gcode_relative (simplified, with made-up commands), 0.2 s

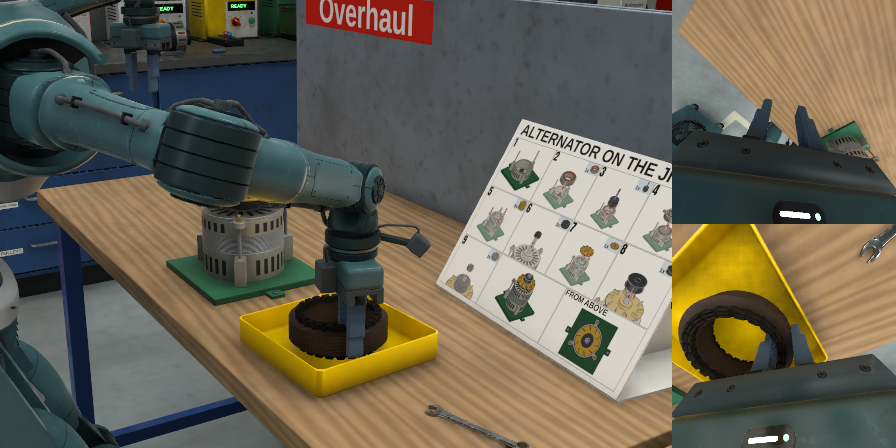R 386 -370 45, -1 -2 -100, -18 -98 2, 21. L 350 452 258, -1 0 -100, 68 -73 0, 34. Base. Camera -105 -1289 547, 43 85 -31, 89 -45 1

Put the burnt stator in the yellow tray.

T1 G91 G1 X0.4 Y0.3 Z-12.9 A0.0 B0.0 C0.0 S0.2
